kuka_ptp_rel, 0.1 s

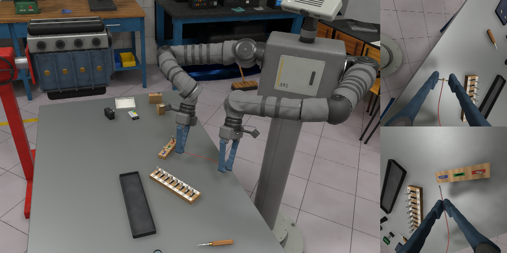R joints 37 81 -45 128 -143 90 -66, 451 -397 56, 34 -3 -94, -94 7 -34, 0. L joints 88 -12 -97 80 -146 103 128, 503 -193 68, 38 2 -92, 84 -42 34, 27. Camera 1464 -39 878, -80 -25 -55, -33 94 4

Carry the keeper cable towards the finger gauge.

R: PTP_REL {A1 -0.24, A2 0.52, A3 0.06, A4 -0.15, A5 0.53, A6 -0.70, A7 -0.07}
R: GRIP(0.0)
L: PTP_REL {A1 -0.03, A2 -0.44, A3 0.01, A4 -0.52, A5 0.04, A6 -0.01, A7 -0.07}
L: GRIP(20.7)
